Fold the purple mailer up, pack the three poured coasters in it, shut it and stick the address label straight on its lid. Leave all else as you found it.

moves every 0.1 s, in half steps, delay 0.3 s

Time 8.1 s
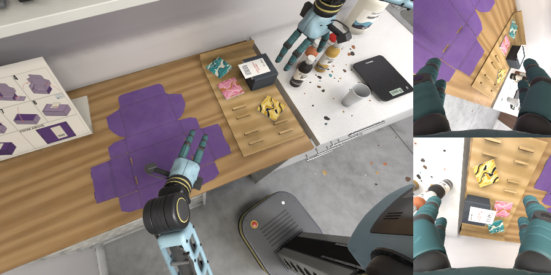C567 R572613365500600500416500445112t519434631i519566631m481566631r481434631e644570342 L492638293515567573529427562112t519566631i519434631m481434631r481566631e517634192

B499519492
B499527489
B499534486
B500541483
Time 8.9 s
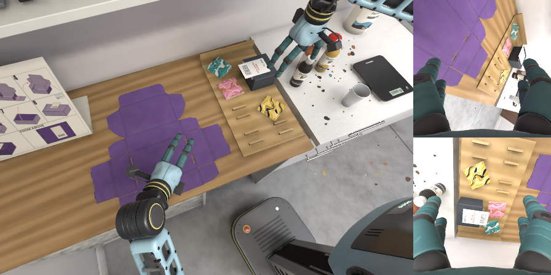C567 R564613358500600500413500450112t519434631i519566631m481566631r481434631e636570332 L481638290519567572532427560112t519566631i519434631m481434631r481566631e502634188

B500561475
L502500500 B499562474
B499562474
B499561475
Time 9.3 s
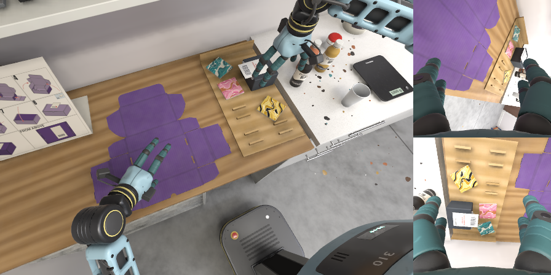C567 R552613348500600500410500456112t519434631i519566631m481566631r481434631e623570318 L464638287524567570537427557112t519566631i519434631m481434631r481566631e479634184

B499558476
B500554477
B500549479
B499544482
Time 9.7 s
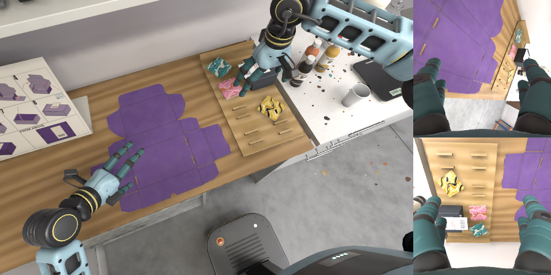C567 R539613339500600500407500463112t519434631i519566631m481566631r481434631e607570304 L446638284529567568541427554112t519566631i519434631m481434631r481566631e454634181

B499538484
B499530487
B500522491
B500514494
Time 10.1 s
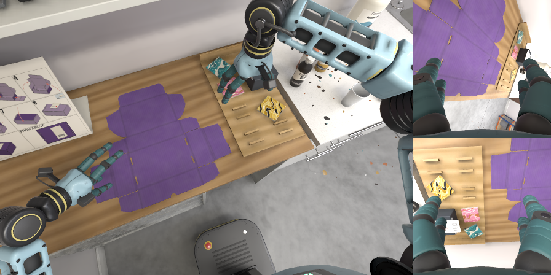C567 R528613333500600500405500469112t519434631i519566631m481566631r481434631e594570293 L432638284534567566544427552112t519566631i519434631m481434631r481566631e432634180

B500507497
hold
hold
hold
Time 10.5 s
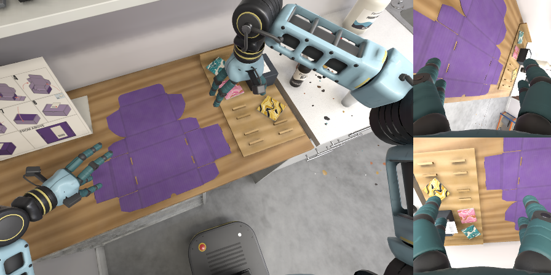C567 R523613330500600500404500471112t519434631i519566631m481566631r481434631e587570288 L426638284535567565545427551112t519566631i519434631m481434631r481566631e422634180

hold
hold
hold
hold
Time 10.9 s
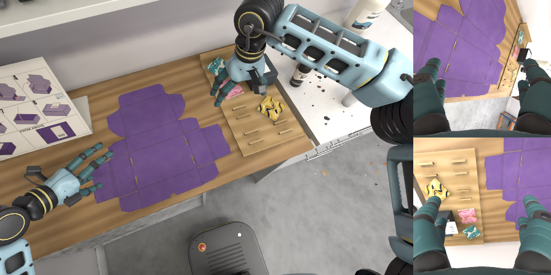C567 R524613331500600500404500472112t519434631i519566631m481566631r481434631e586570288 L427638284535567565545427551112t519566631i519434631m481434631r481566631e422634180

hold
R502500498
R493504495500496504500
R475512491499486512500
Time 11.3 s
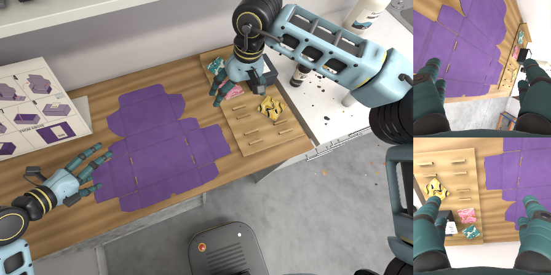C567 R523613330500600500404500471112t519434631i519566631m481566631r481434631e586570288 L427638284535567565545427551112t519566631i519434631m481434631r481566631e422634180

R452522486499476522500e495512505
R427530478496464535500e495518505
R403536467497454547500e497524506
R380536456499446561500e499532508
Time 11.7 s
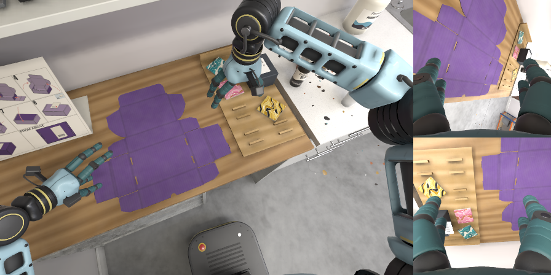C567 R521614330497600499406497467112t519434631i519566631m481566631r481434631e586570288 L427638284535567565545427551112t519566631i519434631m481434631r481566631e422634180

R362530444503442572500e497540510
R349520433506442584500e497544510
R342504426511448595500e501550510
R344484426516456603500e505554507
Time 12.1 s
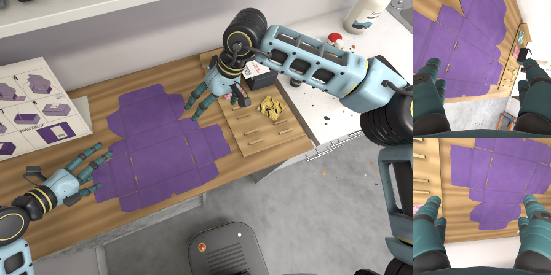C567 R503621324471595493422472444112t519434631i519566631m481566631r481434631e585574289 L427638284535567565545427551112t519566631i519434631m481434631r481566631e422634180

R355466433523470608500e505560507
R373450449527488608500e505566505
R398446470530510603500e505568505
R427450497533532593500e508572501
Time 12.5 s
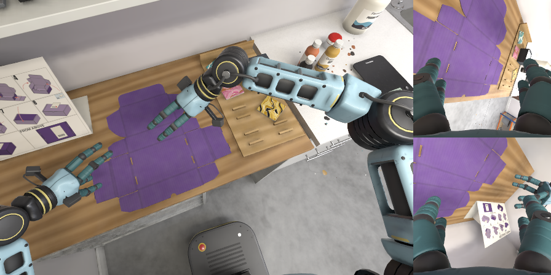C567 R475621311430569482465446424112t519434631i519566631m481566631r481434631e585581290 L427638284535567565545427551112t519566631i519434631m481434631r481566631e422634180

R456462521531552577500e502574500
R482470538525570559500e500576496
R504474548515580543500e493582491
R526496553502588520500e486582488
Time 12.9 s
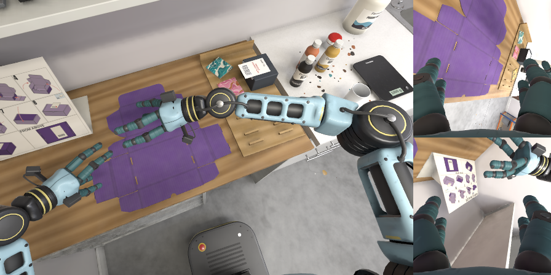C567 R457611307403522495493448415112t519434631i519566631m481566631r481434631e585590291 L427638284535567565545427551112t519566631i519434631m481434631r481566631e422634180

R546530551492590497500e484580484
R565564539483584474500e484574482
R579588519477574456500e484568480
R586604496471560443500e483564478
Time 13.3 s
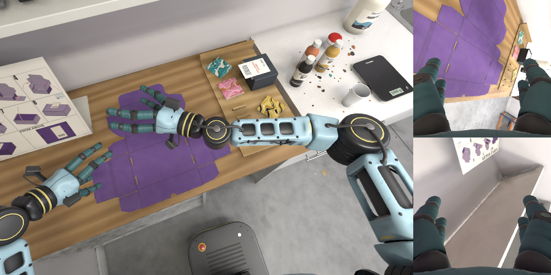C567 R457607316408499539466450420112t519434631i519566631m481566631r481434631e584602290 L427638284535567565545427551112t519566631i519434631m481434631r481566631e422634180

R587608474468544435500e485558478
R586604458466530432500e485550478
R580592446468518433500e485544480
R574578443469510439500e488536481
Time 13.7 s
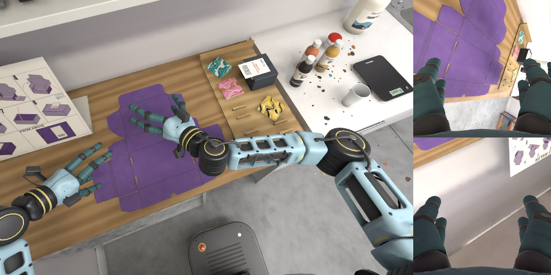C567 R470622320434526571427456448112t519434631i519566631m481566631r481434631e582614287 L427638284535567565545427551112t519566631i519434631m481434631r481566631e422634180

R564562446474504449500e488528485
R551544454479502458500e491520489
R536530466484500470500e491514491
R522516479
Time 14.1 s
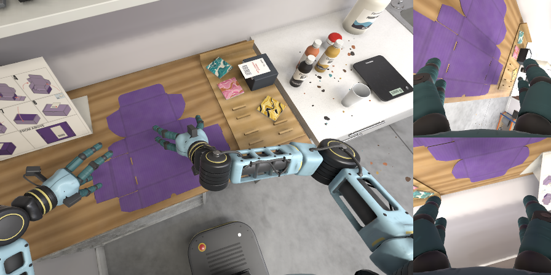C567 R483638312457558569410479462112t519434631i519566631m481566631r481434631e581622284 L427638284535567565545427551112t519566631i519434631m481434631r481566631e422634180

hold
hold
hold
hold
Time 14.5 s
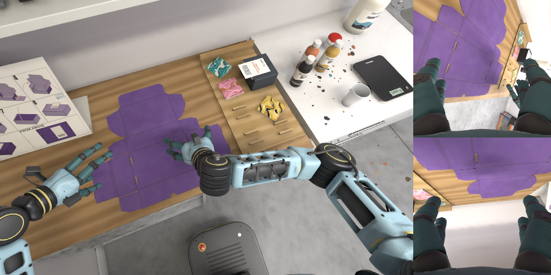C567 R489643307467570564408491463112t519434631i519566631m481566631r481434631e580625282 L427638284535567565545427551112t519566631i519434631m481434631r481566631e422634180

hold
R506498497
hold
R506498497
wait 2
L490516515497492494500t500498500i500502500m500502500r500498500
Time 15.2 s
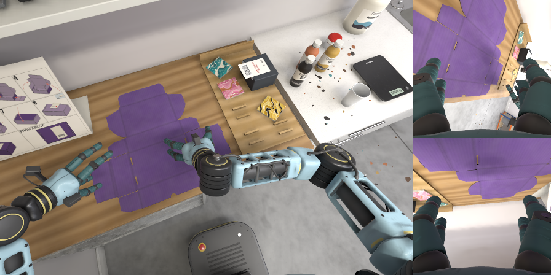C567 R489643307468570564407491463112t519434631i519566631m481566631r481434631e580625282 L427638284535567565545427551112t519566631i519434631m481434631r481566631e422634180

L476532533495482489500t500495502i500508503m500508503r500492503
L465546546494476485500t500496500i500505500m500505500r500496500
R503502506 L461550549494474485500t500496500i500504500m500504500r500496500
R502524532 L462550551494472485500
R502550564 L461550549492472485500t500495499i500503499m500503499r500493499
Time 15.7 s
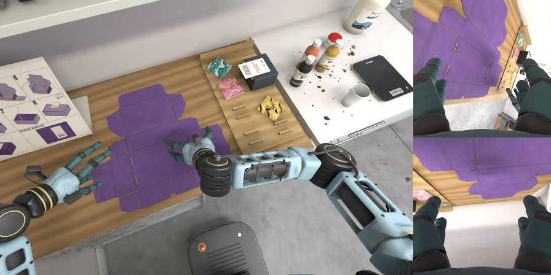C567 R490643307468570564407491463112t519434631i519566631m481566631r481434631e581625282 L425641286535567566541426553112t519564631i519436631m481436631r481564632e422634182

R500572589 L462550551492472485500i500503499m500503499r500497499
R500580601500498500500 L462550551492472485500t500491499i500509499m500509499r500492499
R500582603 L462550551492472485500t500494501i500509501m500509501r500492501
R502580600 L461550549492472485500t500486502i500522502m500522502r500479502
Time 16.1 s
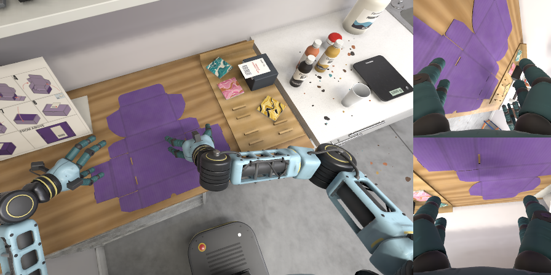C567 R489647311468570564407491463112t519434631i519566631m481566631r481434631e581625282 L418649295531566568525425561103t519560631i519440632m481440632r481559632e423636188

R503578590 L463550547494472485500t500496501i500504501m500504501r500496501
R503574578 L467552542494474485500t500490500i500514500m500514500r500486500
R504570552 L477556529495480491500t500504498i500493498m500493498r500507498
R503562524 L489558513t500504499
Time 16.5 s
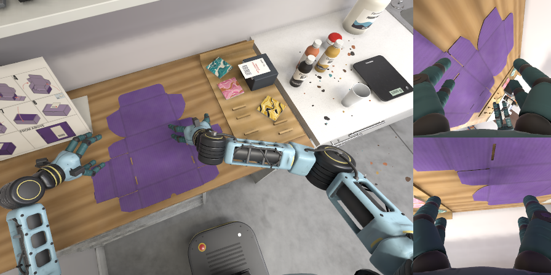C567 R488661329468571563407492463112t519434631i519566631m481566631r481434631e581626281 L410658304527567569508427568083t519550632i519451632m481451632r481549632e425637196

R504550502 L500550500
R505534491 L505538491
R505520491 L505520491
hold
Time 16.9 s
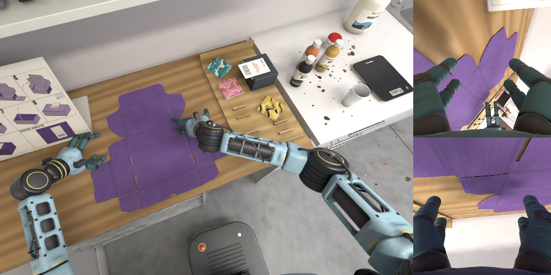C567 R488673340468571563408492463112t519434631i519566631m481566631r481434631e578628279 L405668310524567570494429570077t519547631i519455632m481455632r481545632e427638202

hold
hold
Li500495500
Rt501500500
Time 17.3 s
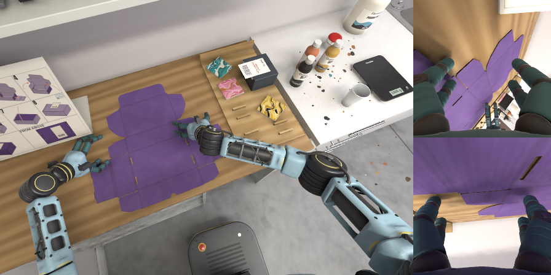C567 R489677339468570563408492463112t518434631i519566631m481566631r481434631e578630278 L406672308523567570494429570080t519550631i519453631m481450631r481550631e428640202

R509500489 L509500489502504500500i500494500
R517498470 L518498468502512500500i500493500
R526498451t502500500 L530498448500520500500i500492499
R531498440 L537498435500524498500i500490499
R532498434 L540498429500526498500
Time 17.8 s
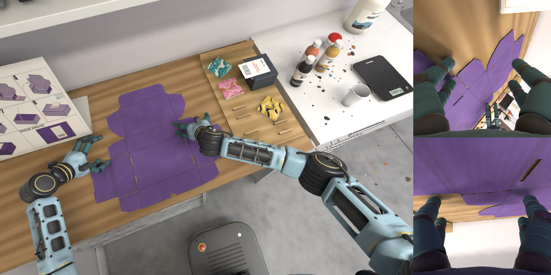C567 R489677338468570564408492463112t518434631i519566631m481566631r481434631e578630278 L406672308524567570495429570079t519550631i519455631m481450631r481550631e428640201

R534500432e545510493 L539500425500526498500i500491499
R536500429498498500500e545510493 L541500421500526498500i500491499
R536500429e545510491 L543502418500526498500i500491499
R536500429 L543502420500526498500i500490498
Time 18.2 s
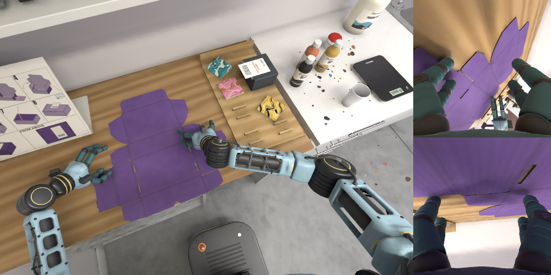C567 R494677328468570564408492462112t519434631i519566631m481566631r481434631e585633277 L412672297532567567504428570081t519550631i519452632m481450631r481550631e428641193

R534500432 L541502425500526498500
R531500440 L538502431498526498500
R526500449t499500500 L531502442498528498500i500490498
R518500464 L523502457498524498500i500489498
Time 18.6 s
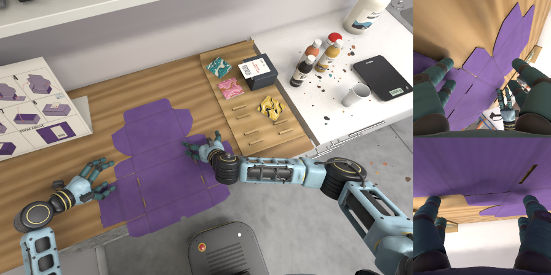C567 R500677317467570563408492461112t519434631i519566631m481566631r481434631e593634276 L419672285541567562514428568082t519550631i519452632m481450631r481550631e428641182

hold
R505500493500500500500 L509502489
R504500498 L505502493500502498500i500489498
L505502495
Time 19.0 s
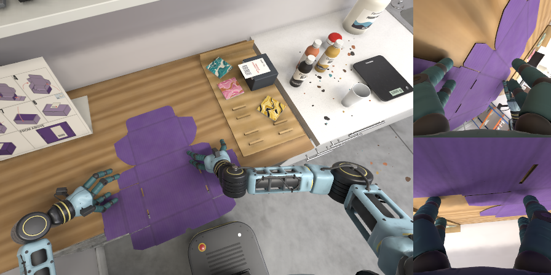C567 R504677309467571563408491462112t518434631i519566631m481566631r481434631e598636273 L423672276549567555524429566082t519550631i519451631m481450631r481550631e429640176

hold
R500496496 L502500500t500495500i500499499m500506500r500494500
R489480479500498498500 L494492517500504498500i500503500
R477464456 L486482536502510500500i500505500
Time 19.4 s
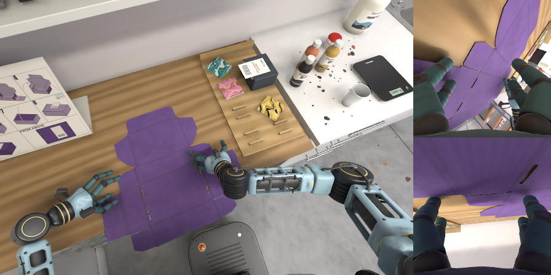C567 R504677308467571563408492461112t518434631i519566631m481566631r481434631e599636273 L424672275550567554524429566082t519550631i519451631m481450631r481550631e429640176

R467468421499498494500 L482482550509522507500t500499500i500503500m500502500r500498500
R461482392499500492500 L482490554518536516500t500494500i500510500m500509500r500491500
R461494372499500490500 L486498556527546523500t500498500i500503500m500502500r500498500
R460498364499500492500e420528473 L488502556529552525500t500495500i500508500m500508500r500492500
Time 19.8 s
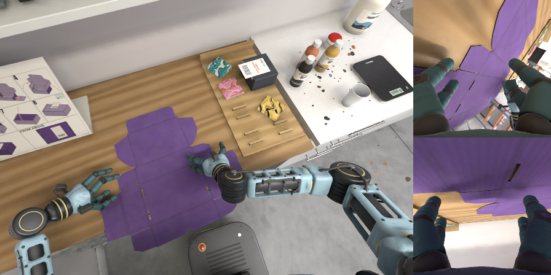C567 R502674304467571562408492461112t518434631i519566631m481566631r481434631e597636273 L422671278553567553527428564075t519545631i519454631m481455631r481545631e427640179

R461502362499500492500e418526467 L488504556531552525500t500501500i500499500m500498500r500502500
R464504369499500492500 L490504554529550525500
R477514394 L497502541520534518500i500497500
R489524425498500496500 L505502522511518511500
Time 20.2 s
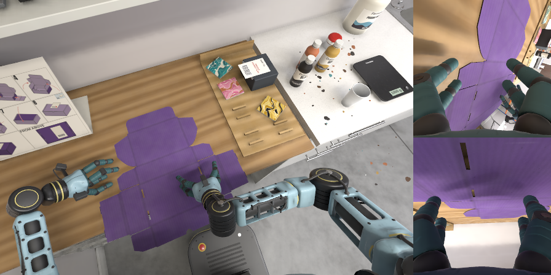C567 R495673283471573562408497461112t518434631i519566631m481566631r481434631e586641270 L419671288558566547550425543065t519541631i519460631m481460631r481540631e424638193

R499532458 L511500509
R504532479 L512500503
R503526494 L512500503
R504520498 L513502505
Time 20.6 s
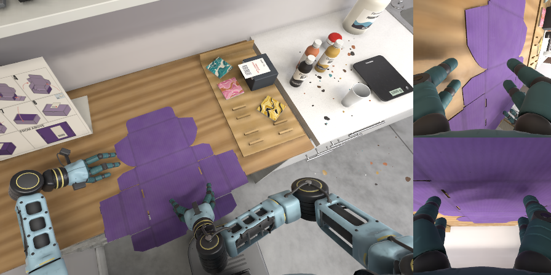C567 R491676266474574562408500461112t518434631i519566631m481566631r481434631e575645264 L418672294561567543563427524069t519543631i519458631m481458631r481542631e424635205

R502514500 L513502505
L517502504t500499500i500502500m500502500r500498500
Rt501500500 L531502508i500501500m500501500r500499500
L550502516t500500499
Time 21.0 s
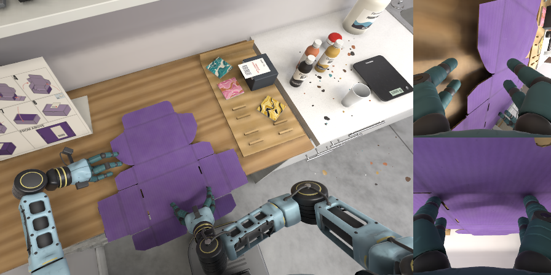C567 R492680265474575561408500461112t518434631i519566631m481566631r481434631e575646262 L420672295561567543564427524069t519543631i519458631m481458631r481542631e425635205

L567504524t500495500i500507500m500507500r500493500
L574504528i500505500m500504500r500496500
L574504528t500494500i500508500m500508500r500492500
L570502526t500488499i500517498m500517498r500483498
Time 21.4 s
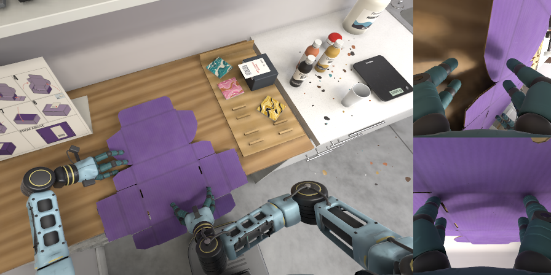C567 R491680265474575561408500461112t518433631i519566631m481566631r481434631e576646262 L426673297561567543564427524067t519542631i519458631m481459631r481541631e426637205

Rt501501500 L559502521t500497500i500505500m500505500r500495500
R502498500 L546502517t500490499i500514498m500514498r500486498
R502484502t501501501 L529502509t500486497i500518495m500518495r500482495
R497470510 Lt500489498i500514497m500514497r500487497
